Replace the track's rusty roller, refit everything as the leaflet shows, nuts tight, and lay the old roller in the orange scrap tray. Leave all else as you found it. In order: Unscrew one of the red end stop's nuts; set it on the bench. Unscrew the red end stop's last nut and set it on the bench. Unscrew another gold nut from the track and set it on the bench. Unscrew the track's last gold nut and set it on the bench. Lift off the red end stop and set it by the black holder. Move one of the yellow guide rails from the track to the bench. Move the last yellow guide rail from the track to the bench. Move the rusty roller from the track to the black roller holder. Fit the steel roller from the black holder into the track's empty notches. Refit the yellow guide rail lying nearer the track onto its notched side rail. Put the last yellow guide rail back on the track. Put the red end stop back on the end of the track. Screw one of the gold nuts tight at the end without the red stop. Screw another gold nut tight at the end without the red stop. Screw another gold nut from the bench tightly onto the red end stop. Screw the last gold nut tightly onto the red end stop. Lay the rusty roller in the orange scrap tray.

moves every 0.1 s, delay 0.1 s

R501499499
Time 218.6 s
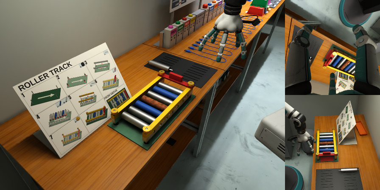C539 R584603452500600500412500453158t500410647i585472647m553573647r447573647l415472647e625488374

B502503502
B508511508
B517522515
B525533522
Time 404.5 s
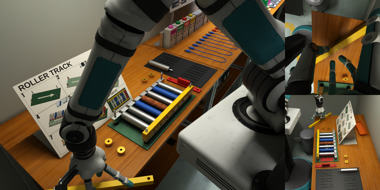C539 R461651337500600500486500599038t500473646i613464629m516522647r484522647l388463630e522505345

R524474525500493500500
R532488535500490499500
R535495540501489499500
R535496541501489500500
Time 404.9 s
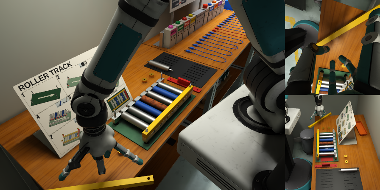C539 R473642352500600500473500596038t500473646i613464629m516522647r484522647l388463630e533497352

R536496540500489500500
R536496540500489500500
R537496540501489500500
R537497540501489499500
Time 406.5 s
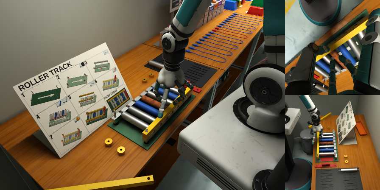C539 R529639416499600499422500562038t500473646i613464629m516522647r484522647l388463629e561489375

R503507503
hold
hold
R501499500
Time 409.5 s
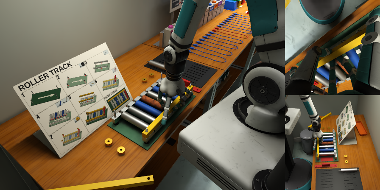C539 R529652418500600500421500562021t500481647i613464629m511515647r489514648l388463629e553495386

Rt500529482i496501504m486481485r515481484l504501503
Rt500536472i494502505m482475477r519474476l507502506
Ri494502505l506502505
Ri494502505r516474478l506502505
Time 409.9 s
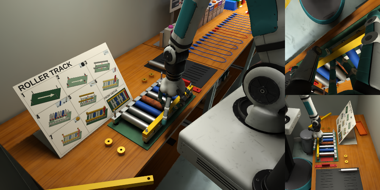C539 R530652418500600500421500562015t500484646i608465633m508513645r493513646l392465633e553495386

R501498500t500528480i494502505m488478484r512477484l506502505
R501497500t500524484i494502504m490481487r509480487l506502505
R501495500i494502504m491481487l506502504
R501494499i494502504l503501502
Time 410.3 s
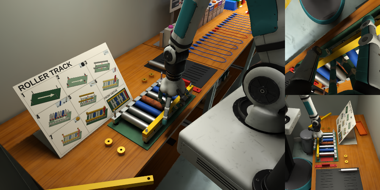C539 R530651418500600500421500562016t500484646i601467639m508514646r493514646l398467639e554495385

Ri493502504r509479486
R501497500i493502504l503501501
Rt500526482m490479486r509478485
Rt500529479i496501502m489477483r511476482l503501502
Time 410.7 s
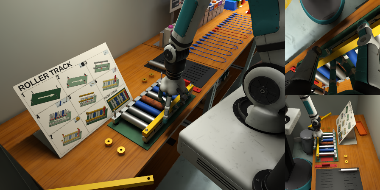C539 R530650418500600500421500562016t500484646i594470643m508513645r492513646l403468641e554494385

Rt500532475m487475480r512473479l505502503
R501498500t500533474i497501501m486473479r513472478l505502503
R502495500l503501501
R502493499m487473479l501501500
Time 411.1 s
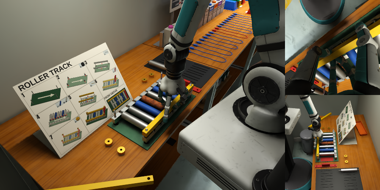C539 R530650418500600500421500562015t500484646i590471645m508513645r493513646l408470644e555494384

R502493499l501501500
R502495499r512472479l503501501
hold
R501498500
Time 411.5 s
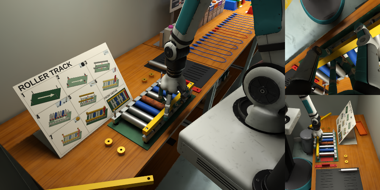C539 R530648418500600500421500562015t500484646i589471645m508513645r493513646l411471645e556493383

hold
hold
R501496500m488473479r511472479
R501493500
R501491499499500501500
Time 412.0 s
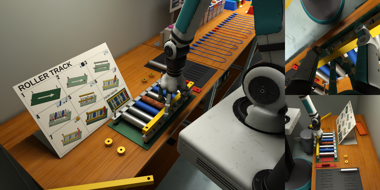C539 R530646418500600500421500562015t500484646i589471645m508513645r493513646l411471645e557492381

R502492499
R502495500
Rm489473479r510471479
hold
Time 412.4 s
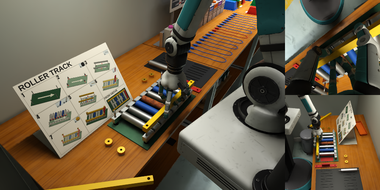C539 R530644418500600499421500562015t500484646i589471645m508513645r493513646l411471645e558492380

hold
R501496500
R501493500
R501491499m490473479r509471479
R501490499501500500500
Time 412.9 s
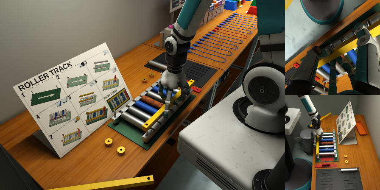C539 R530643418500600499421500562015t500484646i589471645m508513645r492513646l411471645e559491378

R501490500
R501492500
R501495500
Rt500533473m491473480r508471479
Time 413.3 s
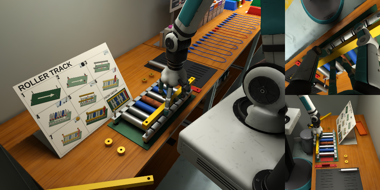C539 R530639418500600500421500562015t500484646i589471645m508513645r492512646l411471645e561489376

hold
hold
R500493499
R497486496500501500500
R487485486500504500500m492473481r508472480
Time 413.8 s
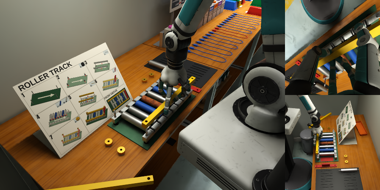C539 R529638418500600500421500562015t500483646i589471645m508513645r492512646l411471645e562488373

R475489475500508500500
R465493467500511500500
R461497463499513500500
R460499462499513500500r507471480
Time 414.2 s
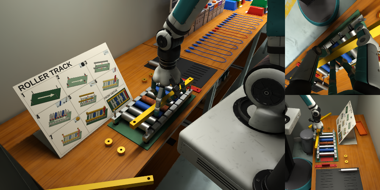C539 R518634407500600501430500571015t500483646i589471645m508513645r492512646l411471645e560488367

R460500462500513501500
R459499462500513501500
R459499462499513501500
R460499461499513501500t500534473m493473481r506471481
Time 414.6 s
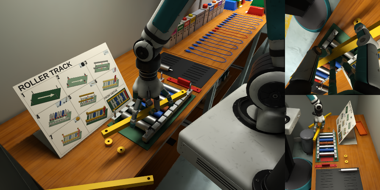C539 R500634390501600501445500583015t500483646i589471645m508513645r492512646l411471645e552489363

R460499462499513501500
R459499462499513501500
R459499462499513501500
R459499462499513501500
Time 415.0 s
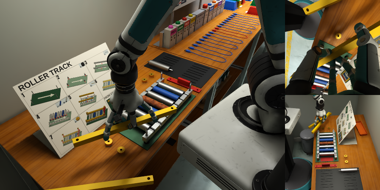C539 R482634373501600501462500592015t500483646i589471645m508513645r492512646l411471645e543492358

R460499462499513501500
R460503462499513501500m494472482
R463510465500512500500
R473527474500508500500
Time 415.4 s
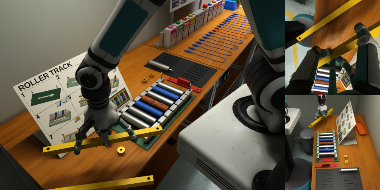C539 R465635357500600500480500598015t500483646i589471645m508512645r492512646l411471645e531498353

R484541485499505501500
R494547494
R500544499
R502534501m495472481r505471481
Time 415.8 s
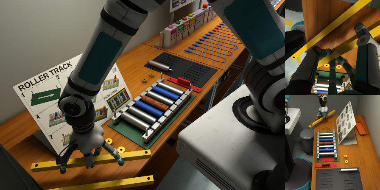C539 R459653351501600500487500599015t500483646i589471645m508512645r492512646l411471645e518509351

R502523501
R502515500
R502510500
R501505500
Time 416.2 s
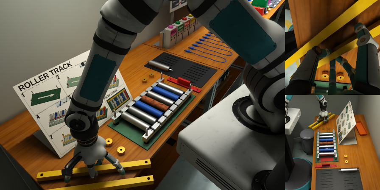C539 R459663351500600500487500599015t500483646i589471645m508512645r492512646l411471645e513514351

hold
hold
Rt500527480m493479486r506478486
Rt500510495m498492497r502492497
Rt500499500m501500500r499500500
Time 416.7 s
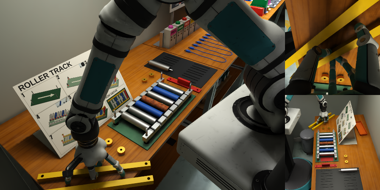C539 R459663351500600500487500599016t500483646i589471645m508513645r492512646l411471645e513514351

Rm501500500r499500500
Rm501500499r499500499
Rt500500499m501500499r499500499
Rt500498499m502502499r498502499
Rt500493499i508498496m506506500r494507500l492497496
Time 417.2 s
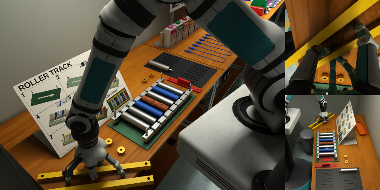C539 R459664351500600500487500599021t500480646i589471645m509515645r491515646l411471645e513514351

Rt500490500i515495491m508508501r492509501l484495491
Rt500494501i516495490m506506501r494507501l484495491
Rt500498501i515495490m503503501r497503501l486495490
Ri510497493l490497492
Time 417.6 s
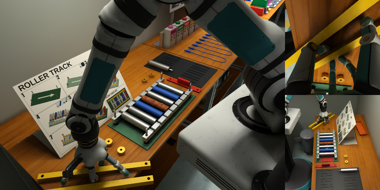C539 R459664351500600500487500599039t500472646i605466635m516522646r484522646l395466636e512514351

Ri507498494l493498494
hold
R501498500t500502500i502499498m499500500r501499500l498499498
R501493500t500503499m499499499r501498499
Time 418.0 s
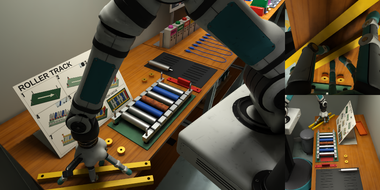C539 R459663351500600500487500599039t500473647i609465632m516522646r484522647l388464630e513514351

R501485500t500512495i501499499m494492496r506491496l502500501
R502472500t500501500i502499498m499498500r501498500l499500499
R503462502500498500500t500506498i500501500m497496499r504495498l499500499
R509460512500490500500t500495503i501500499m502503503r498503502l496499497
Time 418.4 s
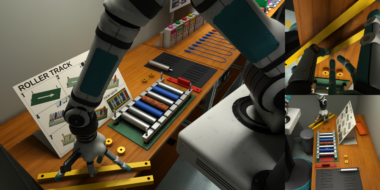C539 R459653352500600500485500599028t500479645i612464630m513518645r487518645l390464632e519507352

R518466524500480500500i501500499m501502502
R526478535500470500500
R531489542500464500500
R533495545500461500500
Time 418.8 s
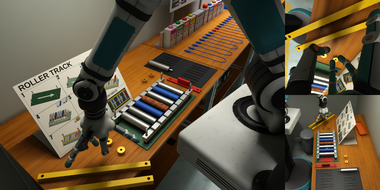C539 R469643365500600499448500585033t500476647i612464629m514520647r486520646l388463629e530499358

R533496545501461500500
R533495544501461500500
R532495543501462499500
R532495543501462499500
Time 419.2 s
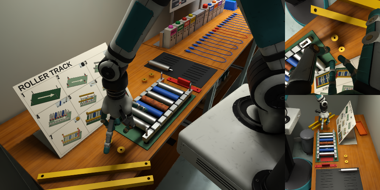C539 R482641384500600499410500543033t500476647i613464629m514520647r485520646l387463629e538495366

R531495543501462500500
R532496543501463500500
R532496543501463500500
R532495543501462500500
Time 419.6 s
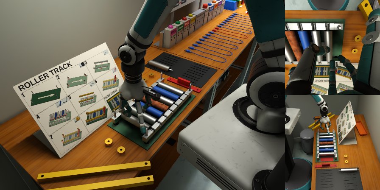C539 R495640403499600499401499489033t500476647i613464629m514520647r485520646l387463629e545494372

R532495543501462500500
R532496543501462499500
R531496543501462499500
R527504537501468500500
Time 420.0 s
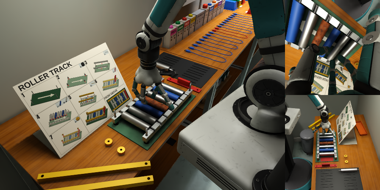C539 R508638421500600499422499438033t500476647i613464629m514520647r485520646l387463629e551493379

R520519528501477500500
R512527516501486499500
R505523507
R502513501
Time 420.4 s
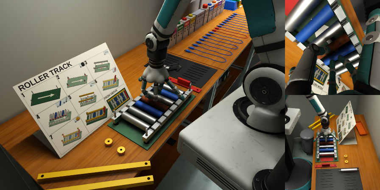C539 R513647430500600500439500421033t500476647i613464629m514520647r485520646l387463629e548498388

R501504499500500500500
R501500499
hold
hold
hold
